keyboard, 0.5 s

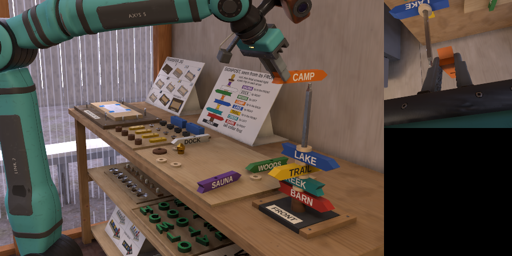R 206 114 929, 57 75 35, -52 0 85, 21. Camera 1288, 0 26 97, 100 -1 0

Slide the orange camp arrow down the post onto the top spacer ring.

> d15 r5 s24 x21
